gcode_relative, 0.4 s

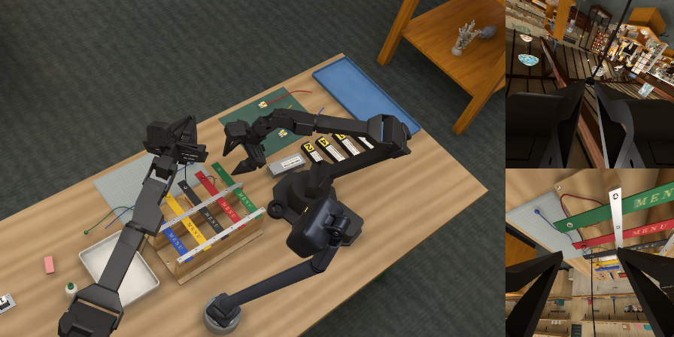R 254 -290 987, 28 49 -83, -88 48 -1, 66. L 301 -152 1253, 36 -93 6, 89 33 -31, 11. Camera -257 546 2343, 27 -52 -81, -76 -63 15

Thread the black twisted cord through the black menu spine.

T2 G91 G1 X4.6 Y-7.1 Z-59.9 A14.9 B5.8 C1.3 S7.9
